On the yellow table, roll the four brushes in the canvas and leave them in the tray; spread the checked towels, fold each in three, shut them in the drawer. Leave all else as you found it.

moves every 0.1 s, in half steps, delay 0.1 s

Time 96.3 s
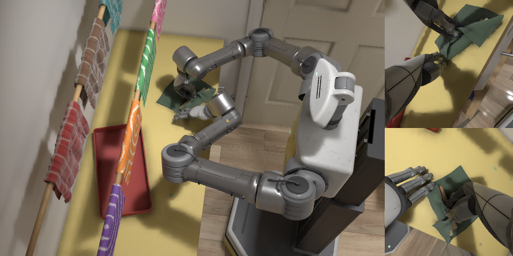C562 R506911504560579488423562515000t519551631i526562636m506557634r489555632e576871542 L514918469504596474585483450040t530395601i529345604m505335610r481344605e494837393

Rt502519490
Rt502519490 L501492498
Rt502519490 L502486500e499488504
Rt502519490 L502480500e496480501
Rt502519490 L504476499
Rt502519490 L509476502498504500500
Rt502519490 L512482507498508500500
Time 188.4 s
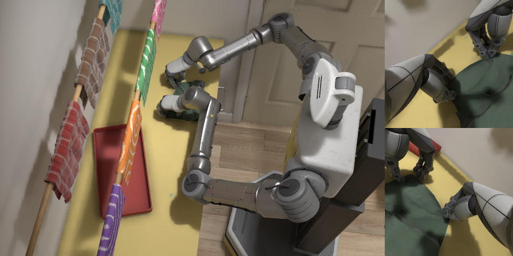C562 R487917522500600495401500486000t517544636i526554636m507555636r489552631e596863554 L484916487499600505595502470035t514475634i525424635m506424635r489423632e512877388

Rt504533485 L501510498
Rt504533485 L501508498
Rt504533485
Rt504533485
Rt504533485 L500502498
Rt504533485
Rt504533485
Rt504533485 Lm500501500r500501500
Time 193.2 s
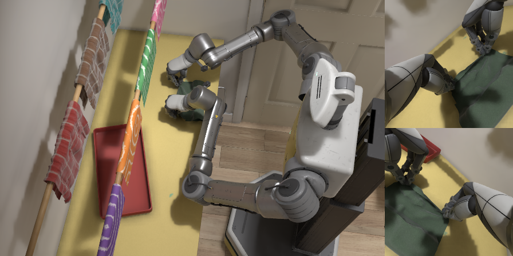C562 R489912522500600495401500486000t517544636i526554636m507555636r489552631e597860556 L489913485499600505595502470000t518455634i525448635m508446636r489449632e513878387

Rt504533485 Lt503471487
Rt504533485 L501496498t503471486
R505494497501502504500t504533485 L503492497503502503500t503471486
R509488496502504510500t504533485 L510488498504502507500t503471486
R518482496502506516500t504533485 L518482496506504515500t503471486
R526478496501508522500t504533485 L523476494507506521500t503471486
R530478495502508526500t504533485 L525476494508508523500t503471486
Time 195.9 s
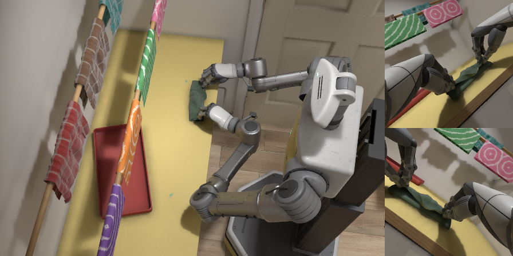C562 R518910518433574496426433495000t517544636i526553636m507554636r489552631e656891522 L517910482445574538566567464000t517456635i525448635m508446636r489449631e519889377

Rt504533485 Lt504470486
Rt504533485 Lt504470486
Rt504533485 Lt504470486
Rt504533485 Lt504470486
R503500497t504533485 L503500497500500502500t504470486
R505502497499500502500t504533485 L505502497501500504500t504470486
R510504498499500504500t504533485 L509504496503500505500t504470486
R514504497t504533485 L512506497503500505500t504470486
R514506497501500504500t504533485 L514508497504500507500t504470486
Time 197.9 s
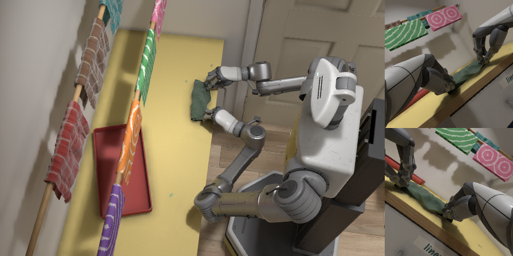C562 R523915518431572496428431495000t517544636i526553636m507554636r489552631e662892517 L522914481441570540561572467000t517456635i525448635m508446636r489449631e523892377

Rt504533485 Lt504470487
Rt503527488i496486494m499492495r500502500 L501498498t503476489i497512494m498508495r500498500
R503498497t501511495i498498498m499501498r499508500 L503498497t500491496i500499499m499498498r500491500
R503496497t499495498i499510500m499510499r500511500 Lt499506499i501489501m499489499r500487500
R504496499t498490499i498514500m499511499r500514501 L503496497t498511500i501488501m499488500r500490499
R504496499t498488500i499513499m500511500r500509500 L503496497t498513501i501489501m498488500r500491500
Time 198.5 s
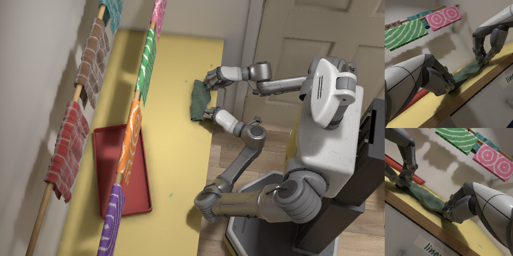C562 R523914518431572496428431495000t517544634i525559635m506560635r489560631e662892516 L522914481441570540561572467000t517456633i526442635m507440635r489439631e523892377

Ri499507500m500505500 L503496497t499507501i499494500m499495500r500495500
R503496497t500498500i500502500m500501500 Lm500499500
R501496498
Ri500498500 Lt500499500m500501500
hold
hold
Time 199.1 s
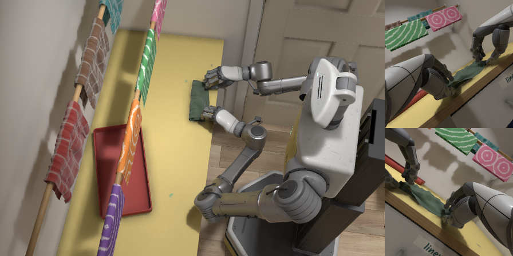C562 R524914518431572496428431495016t516534634i525567635m506567635r489567631e662892517 L522914481441570540561572467017t516466635i525433636m507433635r489433631e523892377

R506498499 L505498497
R514498499 L511498493
R520496499 L518496490e502500501
R524494498 L521494487e502502500
R522490499500500498500 L521490485500502500500e501502496
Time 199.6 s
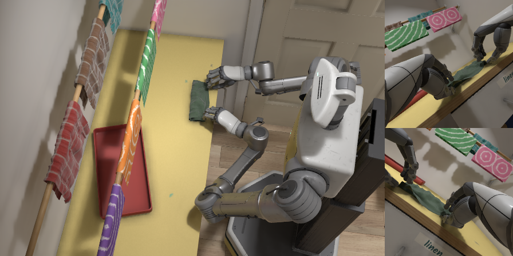C562 R526914518431572496428431495016t516534634i525566635m506567635r489567631e664890516 L525914480441570540561572467016t516465634i525433636m506433635r489433631e523892377

R516488496501500494500 L519490483500506498500e495500489
R509482496501502487500 L515484484499508496500e489494486
R505478495501502485500 L512480483497508495500e487492487
R502470493501502485500 L510476483497508495500e485490487
R502464491501500485500 L509474486497508495500
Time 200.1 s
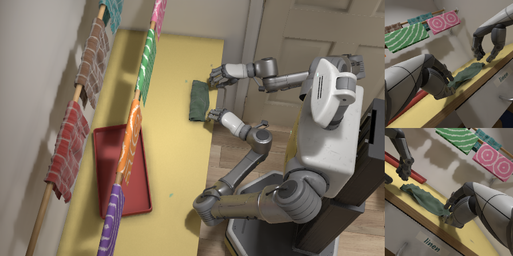C562 R529910518437578497423437496016t516534634i525566635m506567635r489567631e667885520 L529910476445572542561569462016t516465634i525433636m506433635r489433631e522892374

R502466489501500487500 L507474486497508497500
R502472491502500491500 L505476488498506499500
R501482494501502496500 L502486493
hold
R501496498500500500500
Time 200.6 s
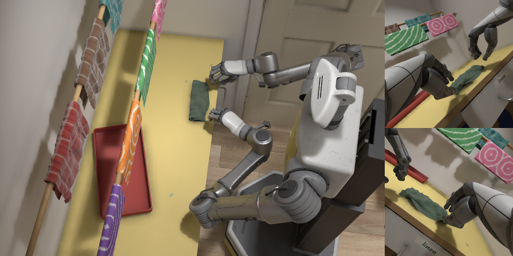C562 R530904516444583498417444497016t516534634i525566635m506567635r489567631e665879529 L530905474449574543561567458016t516465634i525433636m506433635r489433631e518889371

hold
hold
R493492496501500496500t500498500i500502500m500502500r500502500 L494494485500506500500
R486486493500502490500t499495500i500506500m500505500r500505500 L487490472500512500500
R479482489500502484500t499492500i500509500m500508500r500508500 L478488458499520502500e451458440
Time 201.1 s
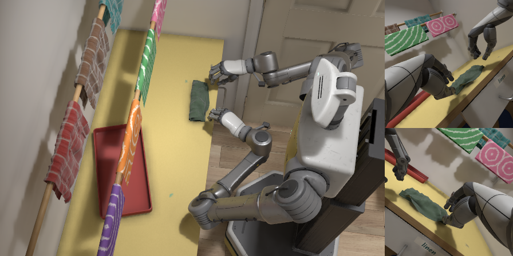C562 R529903516445584498416445496018t516533634i525567635m506568635r489568631e664879530 L529905472450574545560567456016t516465634i525433636m506433635r489433631e518889370

R474480486501502479500t498490500i500511500m500510500r500510500 L472488451497524503500e439442426
R472480484501502477500t498489500i500511500m500511500r500511500 L465488447497526503500e437432416
R473484484500504475500t498489500i500511500m500511500r500511500 L465490449497528503500e444428413
R475490481500504475500t498489500i500511500m500511500r500511500 L464492451499528502500e452424413
R476494479501502477500t498489500i500511501m500511501r500511500 L462494454499528502500e459420415
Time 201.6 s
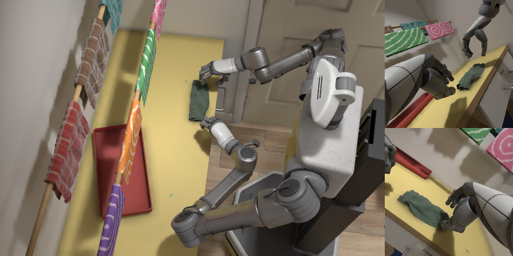C562 R523900513463593499407463499049t513518634i525584635m506584635r489584631e649873543 L522902461459574553547567442016t516465634i525433636m506433635r489433631e504875351

R476500477501502477500t498489499i500511500m500511500r500511500 L458500454500528500500e468420417
R476502477501504477500t498489500i500511500m500511500r500511500e414488529 L457502457500528500500e477422419
R476506475500504475500t498490500i500510500m500510500r500510500e414494520 L455506459500528500500e486428425
R475510473500502475500t499493500r500507500e416502510 L453510460500528500500e494436432
R477516471499502478500i500503500e416510502 L450514463500528500500e502444438
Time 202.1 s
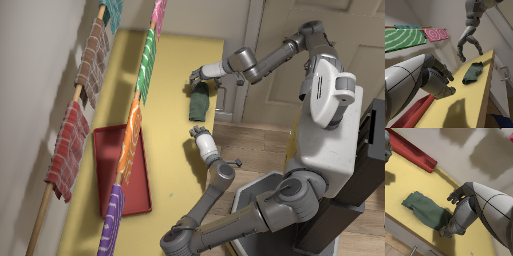C562 R517902507483599500401483502083t511501634i525601636m506601635r488601631e628870551 L511903450472574561530567432016t516465634i525433636m506433635r489433631e497855330

R477520471499504478500 L448516465500528500500e502456450
R481518474500504482500 L457514473500524498500e501466469
R487514480501502487500 L469512481500518498500
R495508489501500494500 L483508490
hold
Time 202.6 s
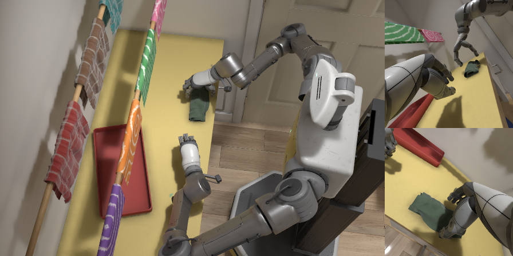C562 R512907501499600501400499504086t510500634i525603636m506602636r488603631e611873550 L501907443485574565516567428016t516465634i525433636m506433635r489433631e497845319

hold
R502498500500500500500
hold
hold
hold
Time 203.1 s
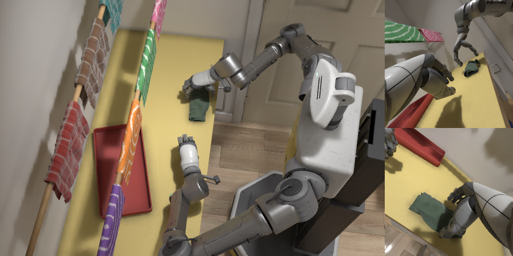C562 R512907501500600501400500504086t510500634i525603636m506602636r488603631e610874550 L501907443485574565516567428016t516465634i525433636m506433635r489433631e497844319

hold
hold
L502498500
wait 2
R501502498 L502498500
R501508498
R502516500
R502522500
R501524498
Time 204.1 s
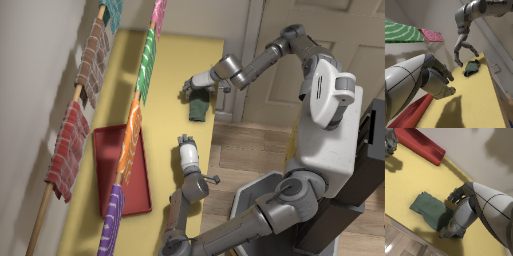C562 R512908501500600501400500504086t510500634i525603636m506602636r488603631e610874549 L501907443485574565516567428016t516465634i525433636m506433635r489433631e497844319

R501524498
R500522500
R500522500
R502518500
R501514498
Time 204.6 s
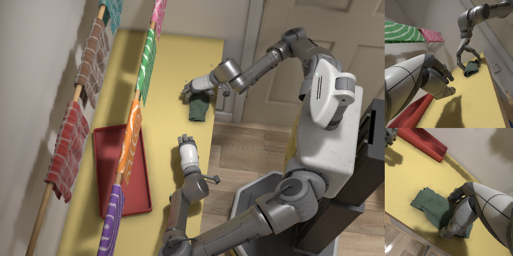C562 R512915501500600501400500504086t510500634i525603636m506602636r488603631e612877547 L501907444485574565516567428016t516465634i525433636m506433635r489433631e497844319

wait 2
R502498500
hold
Rt500502500i500499500m500499500r500499500
Rt501505500i500496500m500495500r500495500
Ri500496500
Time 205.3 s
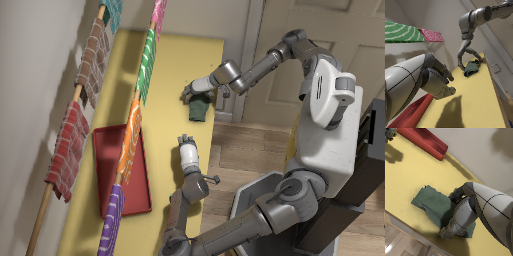C562 R512917501500600501400500504085t510501634i525602636m506602636r488603631e613878546 L501907444485574565516567428016t516465634i525433636m506433635r489433631e497844319

Rt501505500i500496500m500495500r500495500
Rt501505500i500496500m500495500r500495500
Rt501505500i500496500m500495500r500495500
Rt501505500i500496500m500495500r500495500
Rt501505500i500496500m500495500r500495500
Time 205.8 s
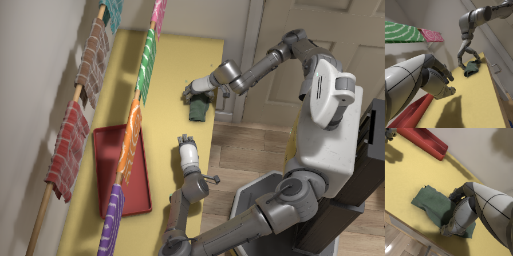C562 R512917501500600501400500504069t512508634i525595636m506593636r489594631e613878546 L501907444485574565516567428016t516465634i525433636m506433635r489433631e497844319

Rt501505500i500496500m500495500r500495500
Rt501505500i500496500m500495500r500495500
Rt501504500i500496500m500495500r500495500
Rt501504501i500495500m500495500r500495500
Rt501504501i500495500m500494500r500495500
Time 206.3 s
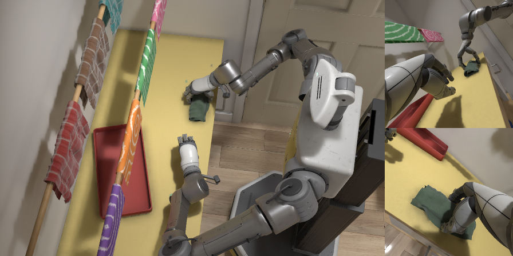C562 R512917501500600501400500504056t513515634i525589636m506586636r489586631e613878546 L501907443485574565516567428016t516465634i525433636m506433635r489433631e497844319

Ri500495500m500494500r500495500
Rt501504500i500495500m500494500r500495500
Rt501505500i500495500m500494500r500495500
Rt501505500i500495500m500494500r500495500
Rt501505500i500495500m500494500r500495500
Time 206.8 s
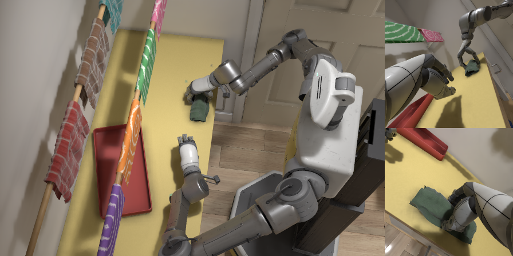C562 R512917501500600501400500504043t514521635i525581636m506578636r489579631e613878546 L501907443485574565516567428016t516465634i525433636m506433635r489433631e497844319

Rt501506499i500494500m500493499r500495500
Rt500502499i500494500m500497499r500495500
Ri500494500r500494500
Ri500493500r500494500
Rt500503499i500493499r500494499
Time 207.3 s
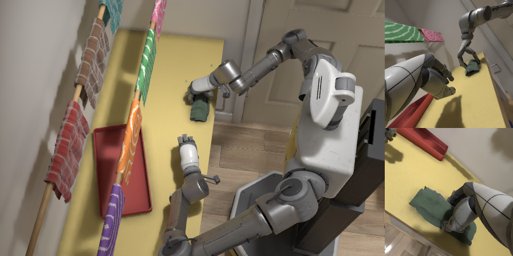C562 R512917501499600501400499504041t513518634i525575636m506576636r489572632e613878546 L501907443485574565516567428016t516465634i525433636m506433635r489433631e497844319

Ri500496499r500496499
Rt501511499i499494498m500497499
Rt502519498i499491498m500495499
Rt502523496i499489497m500495498r500498500
Rt502521496r500498499
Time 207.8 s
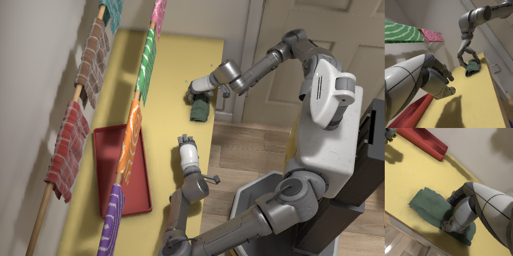C562 R512916501499600501400499504038t513519634i525573636m506573635r489570631e612878547 L501907443485574565516567428016t516465634i525433636m506433635r489433631e497844319

Rt501515497i499491498m500497499
Rt501508499i499494499m500498500r500499500
Rt501509499r500500501
Rt501509499
Rt501509499r500499500
Rt501509499r500498499
Rt501509499
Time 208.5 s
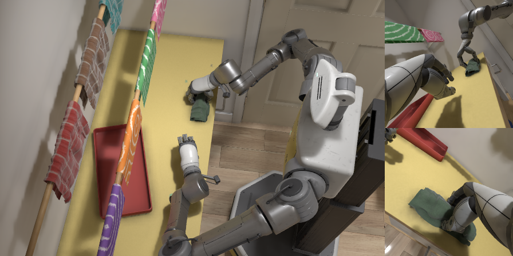C562 R512916501499600501400499504036t514520634i525573636m506573635r489570632e612878547 L501907443485574565516567428016t516465634i525433636m506433635r489433631e497845319

Rt501509499
Rt501509499r500499500
Rt501509499
R502502500t501509499
R502498500t501509499
R502494500t501509499
R502488500t501509499
R500484500t501509499
R500482500t500508499i500494499m500498500r500499500
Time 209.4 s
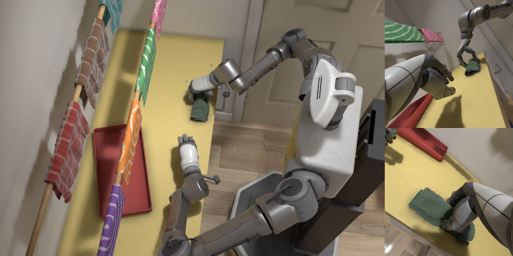C562 R512915501500600501400500504032t514523634i525571636m506572635r489569631e612878547 L501907444485574565516567428016t516465634i525433636m506433635r489433631e497845319

R500482498t500506499i500495499m500497500
R500482498t500506499i500496499m500497499r500499500
R500484498t500506499i500496499m500496499r500498500
R500488500t500506499i500496500
Rt500506499i500496500m500497500
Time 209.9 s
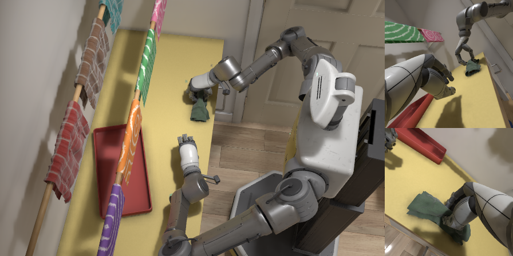C562 R512911501500600501400500504015t516534632i524563634m506568634r489568631e611876548 L501907444485574565516567428016t516465634i525433636m506433635r489433631e497844319

Rt500507498i499495499m500496500r500498499
Rt500507498i499495498m500496499
Rt500507498i499495498m500496499
Rt499505499m500497500
Rt499505499i500496499
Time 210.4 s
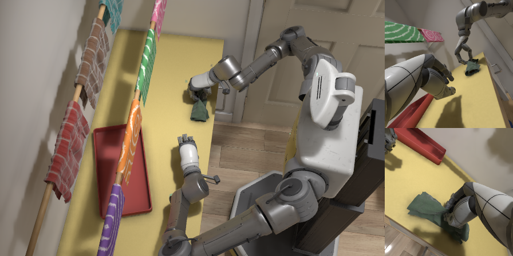C562 R512911501500600501400500504001t517542631i524557633m506562633r489565630e610876548 L501907443485574565516567428016t516465634i525433636m506433635r489433631e497844319

Rt499505499i500495499m500498500
Rt499506499i499494499m500497500
Rt500507498i499494499
Rt500508497i499493498m500497499
Rt500509497i499492497m500497499
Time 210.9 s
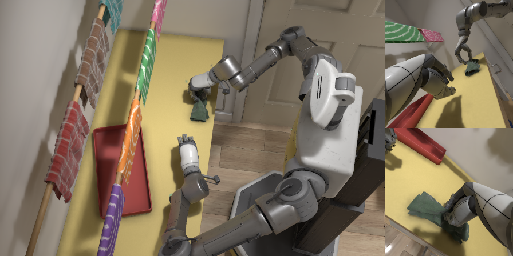C562 R512911501500600501400500504000t517543632i524557634m506559634r489565630e610876548 L501907443485574565516567428016t516465634i525433636m506433635r489433631e497844319

Rt500509497
Rt500509497
Rt500509497i499492497m500498500
Rt500509497
Rt500509497
Rt500510497i498491497m500498499
Rt500510497
Rt501513495i497489496m500497499r500499500
R502496500t502522490i496484493m500494497r500498500
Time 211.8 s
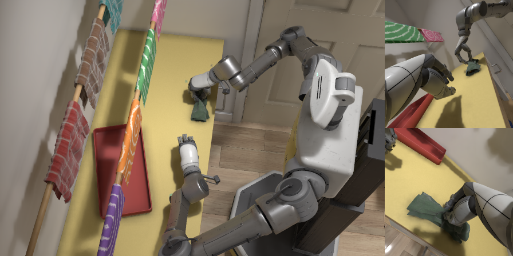C562 R512911501500600501400500504000t517543632i525556635m506556634r489565630e610876548 L501907443485574565516567428016t516465634i525433636m506433635r489433631e497844319

R501492498t502524489i496483493m500494497
R500488498t502524489i498482492r500498500
R498486499t502524489m499494498r500498499
R498486499t502524489
R497484497t502524489r500498500
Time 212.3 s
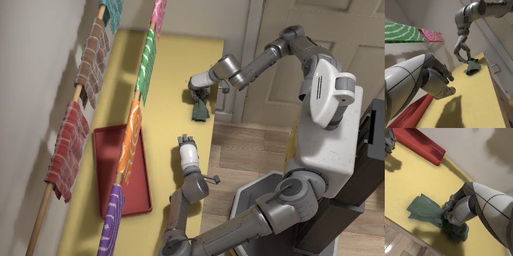C562 R511909501500600501400500504000t518545632i527555635m506554634r489562630e609875549 L501907444485574565516567428016t516465634i525433636m506433635r489433631e497844319

R497484497t502524489i493483493m500493497r500499500
R498484499t502524489
R500488498t502524489r500499500
R500492498t503525488i493482492m500493496
Rt503526488
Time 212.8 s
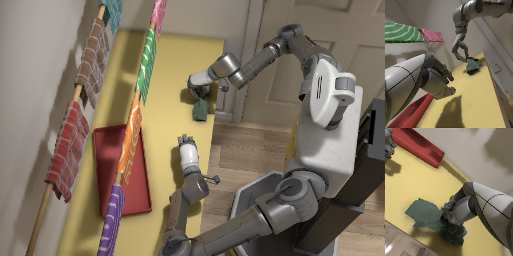C562 R510905501500600501400500504000t518544633i527554636m506554634r489561630e607874549 L501907444485574565516567428016t516465634i525433636m506433635r489433631e497844319

R500496500t503526488m499492496r500499500
Rt503527488
Rt503527488r500499500
Rt503527487m500492496r500499500
Rt503527487
Rt503527487i492481491r500499500
R503502497t503527487r500499500
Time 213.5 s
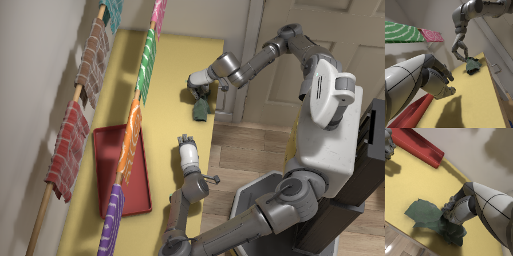C562 R510905501500600501400500504000t518545633i528554636m505553634r489559630e607874550 L501907443485574565516567428016t516465634i525433636m506433635r489433631e497844319

R506506499t503527487m500491496
R508510498t503527487r500499500
R510512498t503527488r500499500
R510514498t503527488
R510512500t503527487r500499500
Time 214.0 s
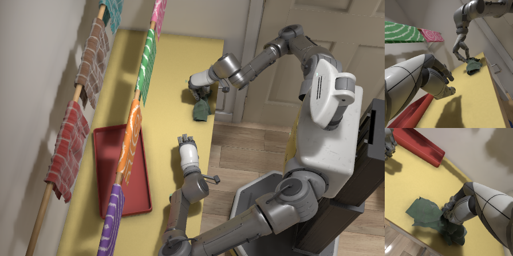C562 R511907501500600501400500504000t518545633i527554636m506553635r489558630e609875549 L501907443485574565516567428016t516465634i525433636m506433635r489433631e497844319

R512510499t503527487r500499500
R514510499t503527487
R514510499t503527487r500499500
R512508499t503527487r500499500
R512508499t503527487
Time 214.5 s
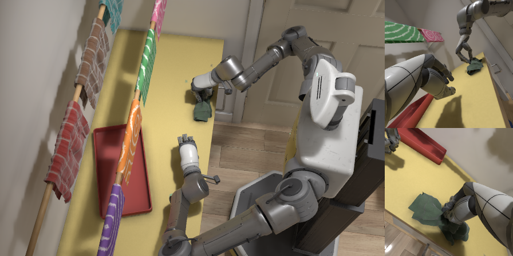C562 R514910501499600501400499504000t518546633i527555636m506553635r489556630e612876548 L501907443485574565516567428016t516465634i525433636m506433635r489433631e497844319

R510508500t503527487r500499500
R508506500t503527487
Rt503527487r500499500
Rt503527487r500499500
Rt503527487
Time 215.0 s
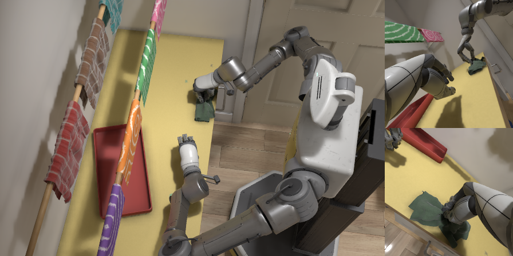C562 R516912501500600501400500504000t518546633i527555636m506553635r489554630e614876548 L501907444485574565516567428016t516465634i525433636m506433635r489433631e497845319

Rt503527487r500499500
Rt503527487
Rt503526487
R503498497t501517492i495488494m500497497r500504500
R506498499t499499499i498503499m501508500r500510501
R506496499t498486501i499515501m501513501r500511501
R506496499t497483502i498515500m500511500r500511501
R506496499t497485502i499513499m500512500r500509501
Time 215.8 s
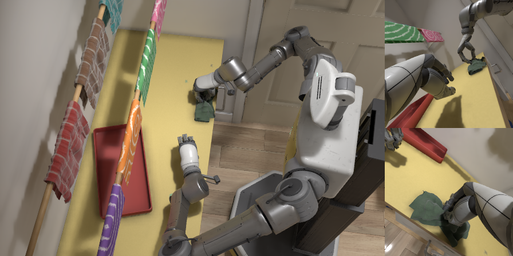C562 R516911501499600501400499504007t517539633i526563636m507563635r489564631e615876548 L501907444485574565516567428016t516465634i525433636m506433635r489433631e497844319

R506496499t499494501i499504499m500506500
R506496499t500499500r500503500
R508498498
R506498499
hold
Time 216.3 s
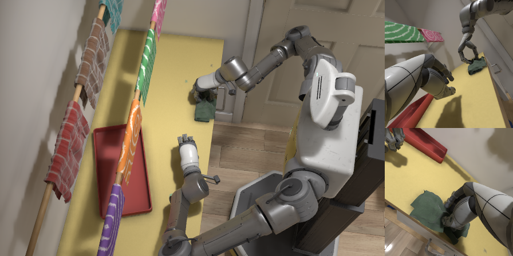C562 R518911501500600501400499504024t515530634i525571635m507571635r489571631e616876549 L501907444485574565516567428016t516465634i525433636m506433635r489433631e497844319

hold
R500494500
R500488498
R500480498
R500474498
R498470499
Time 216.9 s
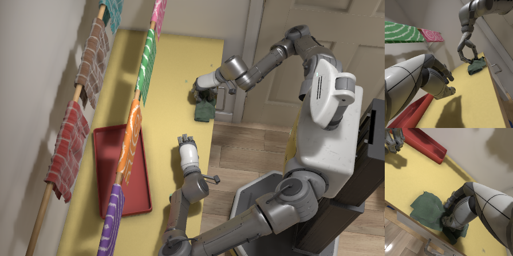C562 R518909501500600501400500504024t515530634i525571635m507571635r489571631e615875549 L501907444485574565516567428016t516465634i525433636m506433635r489433631e497844319

R498472500
R498478500
R500482500
hold
hold
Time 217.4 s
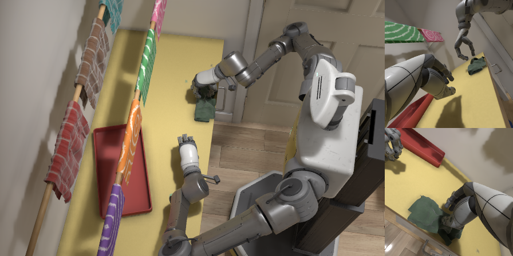C562 R517903501499600501400499504024t515530634i525571635m507571635r489571631e613872551 L501907444485574565516567428016t516465634i525433636m506433635r489433631e497845319

hold
R500498498t499497500i500503500m500504500r500504500
Rt499493500i500507500m500507500r500507500
R500500498t498490500i500510500m500510500r500510500
R500502498t498489500i500511500m500511500r500511500
R500502498500502500500t498489500i500511500m500511500r500511500
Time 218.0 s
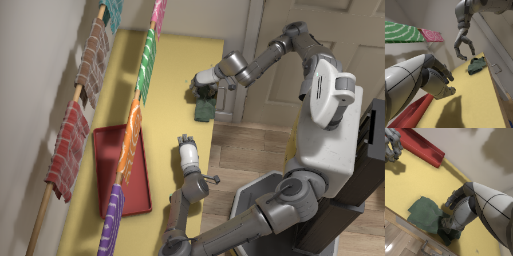C562 R517903501500600501400500504036t514524634i525577635m507577635r489578631e612872551 L501907444485574565516567428016t516465634i525433636m506433635r489433631e497844319

R500502498t498489500i500511500m500511500r500511500
R500504498t498489500i500511500m500511500r500511500
R500506498t498489500i500511500m500511500r500511500
R500508500
R500508500
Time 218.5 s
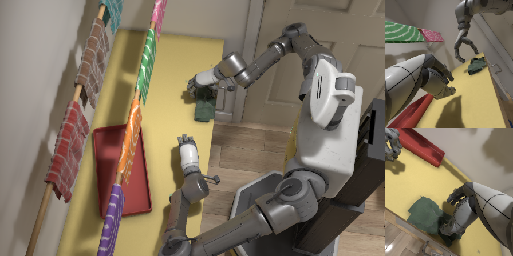C562 R516904500500600500400500505071t511507634i525595636m507595635r489596631e612873550 L501907443485574565516567428016t516465634i525433636m506433635r489433631e497844319

R500510500500502500500
R501510498
R501516498
R501524498
R502534500e509510494
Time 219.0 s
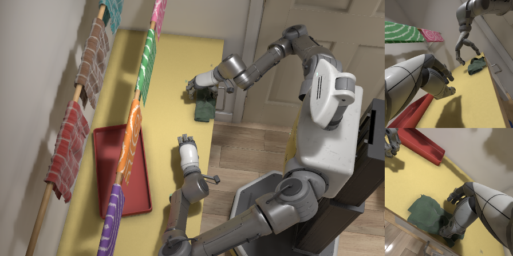C562 R516908501500600500400500506079t511503634i525599636m507599635r489599631e613875549 L501907443485574565516567428016t516465634i525433636m506433635r489433631e497844319

R502540500
R502534500
R502526500
hold
R502504500
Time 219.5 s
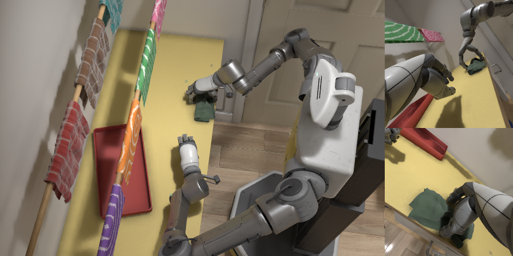C562 R516916501500600500400500506079t511503634i525599636m507599635r489599631e615878547 L501907444485574565516567428016t516465634i525433636m506433635r489433631e497844319

hold
hold
R512498497
R521498495
R525498494
R522498497500500502500
